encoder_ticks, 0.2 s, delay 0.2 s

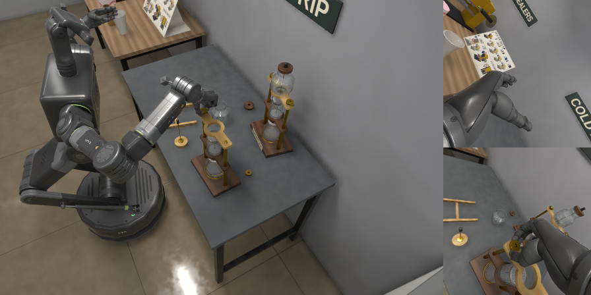R joints 133 57 -102 94 115 -69 -8, 522 -232 328, 0 0 -100, 69 73 0, 22, tips 15 29 124, 24 65 125, 7 66 125, -10 40 61, -21 40 55. L joints -6 22 110 143 91 -79 87, 199 491 368, 95 -30 12, -31 -95 7, 96, tips 15 12 123, 21 -106 124, 4 -106 125, -13 -107 122, -28 -104 102. Torso joints 181. Base. Camera 402 -1025 1138, 14 59 -79, 97 -23 0
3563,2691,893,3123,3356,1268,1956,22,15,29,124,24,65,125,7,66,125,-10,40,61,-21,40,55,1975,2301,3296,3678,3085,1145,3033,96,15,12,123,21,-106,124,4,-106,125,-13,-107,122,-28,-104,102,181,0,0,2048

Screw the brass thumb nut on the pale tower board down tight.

3679,2658,787,3248,3108,1244,2547,6,16,40,121,23,57,123,6,59,123,-10,40,58,-21,40,52,1974,2302,3297,3678,3085,1145,3034,96,15,12,123,21,-106,124,4,-106,125,-13,-107,122,-28,-104,102,180,0,0,2048
